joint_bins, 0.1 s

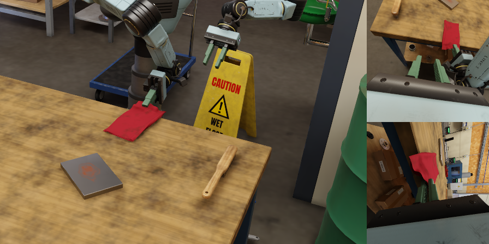R joints 92 -11 -144 111 63 -114 87, 377 -148 12, 69 -67 -27, 19 -19 96, 6. L joints 74 55 -79 138 55 -55 40, 390 74 149, 46 -58 -67, -77 -64 1, 33. Torso joints 298. Camera 1809 -738 885, -76 39 -51, 41 91 8

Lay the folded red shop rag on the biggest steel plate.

131 130 130 131 128 130 127 0 128 128 128 128 128 128 128 76 128
